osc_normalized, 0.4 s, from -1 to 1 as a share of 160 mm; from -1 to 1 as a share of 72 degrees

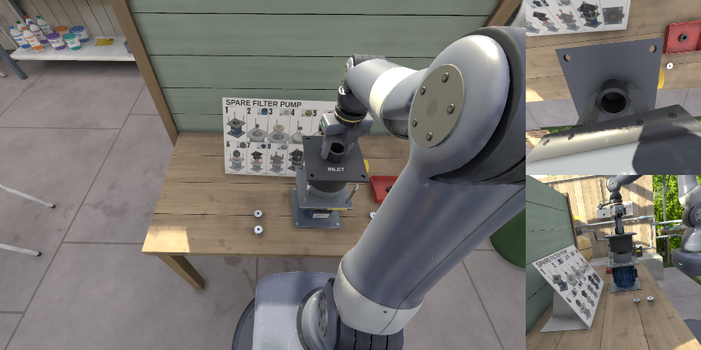R 449 -22 314, -1 0 -100, 21 -98 -1, 49. Base. Camera 14 156 799, 59 2 -81, 4 -100 0

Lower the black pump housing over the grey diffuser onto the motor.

[0.000, -0.001, -0.036, 0.000, 0.000, 0.000, 0.29, 0.000, 0.000, 0.000]
